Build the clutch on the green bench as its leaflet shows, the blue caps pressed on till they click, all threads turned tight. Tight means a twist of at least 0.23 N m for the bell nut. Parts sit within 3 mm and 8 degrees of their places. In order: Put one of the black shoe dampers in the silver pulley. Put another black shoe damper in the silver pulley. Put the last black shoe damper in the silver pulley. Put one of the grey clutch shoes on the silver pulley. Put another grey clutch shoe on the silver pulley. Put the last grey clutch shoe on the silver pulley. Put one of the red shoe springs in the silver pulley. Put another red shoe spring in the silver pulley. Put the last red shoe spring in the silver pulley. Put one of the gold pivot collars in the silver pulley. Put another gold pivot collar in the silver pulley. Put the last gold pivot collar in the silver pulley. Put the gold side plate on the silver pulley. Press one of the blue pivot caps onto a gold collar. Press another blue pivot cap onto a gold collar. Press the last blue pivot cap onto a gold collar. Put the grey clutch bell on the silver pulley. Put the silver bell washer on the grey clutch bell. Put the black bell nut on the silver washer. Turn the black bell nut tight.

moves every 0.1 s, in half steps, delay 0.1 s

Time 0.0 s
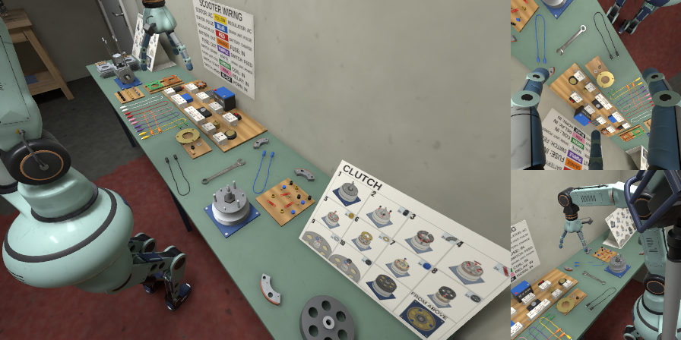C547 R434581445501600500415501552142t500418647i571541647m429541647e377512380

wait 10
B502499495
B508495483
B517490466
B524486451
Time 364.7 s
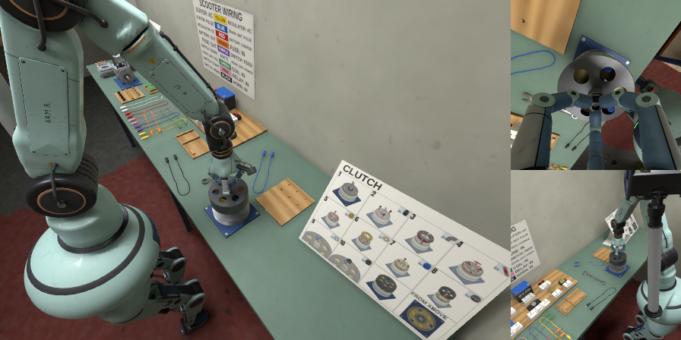C547 R479650371500600500414500449012t500486631i512506631m488506631e430517355

hold
R498500501500500500500t500504497i494496496m506496496
Rt500501500i499500500m501500500
Rt500498500i502501500m498501500
Rt500497500i503502500m497502500
R500502500
hold
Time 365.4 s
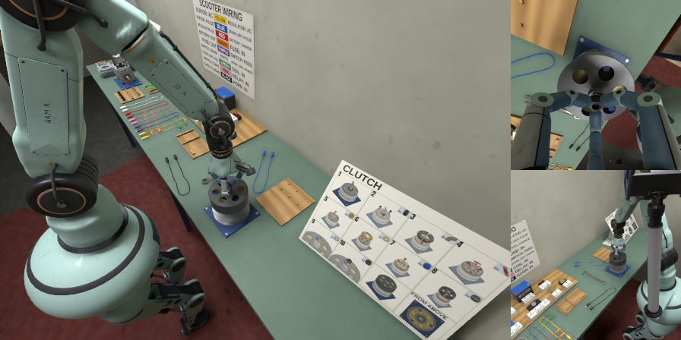C547 R479650371500600500414500449017t500483632i515507632m486508632e430517355

Rm499501500
Rt500499501i501501501m499501501
R500500500500476500500
R500500500500430500500t500499501i501501501m499501501
R500500500500400500500
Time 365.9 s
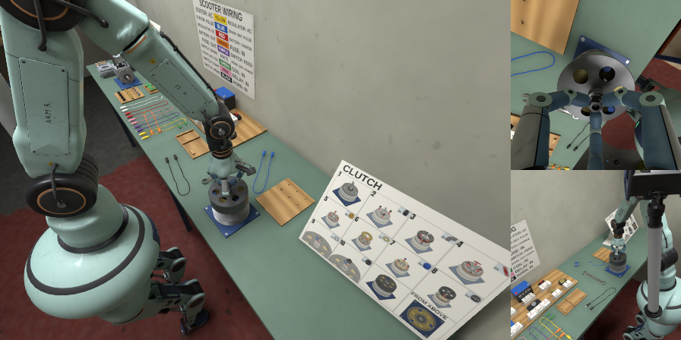C547 R479650371500600500423500437020t500482632i516509632m484509632e430517355

R500500500500392500500t500499500
R500500500500392500500
R500500500500392500500
R500500500500390500500
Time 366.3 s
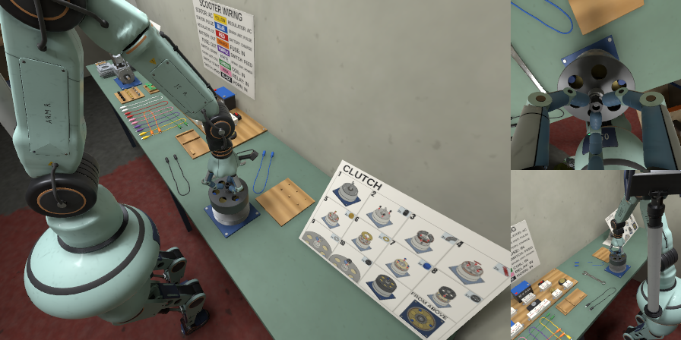C547 R479650371500600500494500400022t500481632i516509633m484509633e430517355

R500500500500390500500
R500500500501390502500
R500500500501390502500
R500500500500390500500
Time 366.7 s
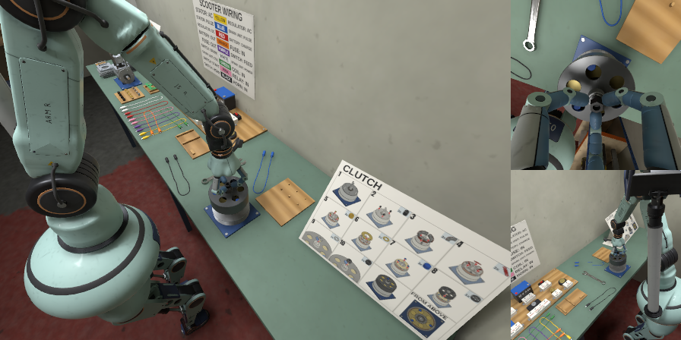C547 R479650371500600499570500429022t500481632i516509633m484509633e430517355

R500498500500392500500
R499498498500390500500
R499500498502390499500
R500500500501390502500
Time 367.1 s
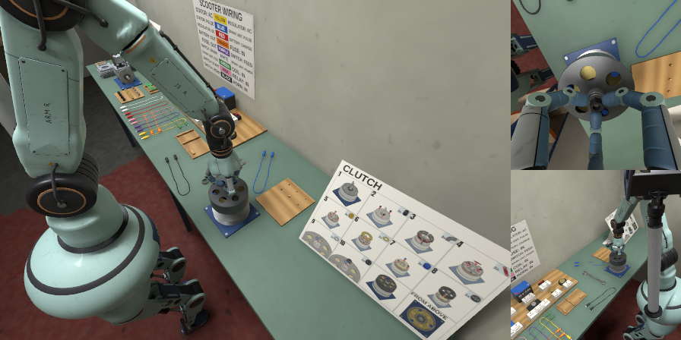C547 R479650371500600499600500503022t500481632i516509633m484509633e429517354

R500500500501390502500
R500500500500392500500
R500500500500390500500
R500500500500390500500
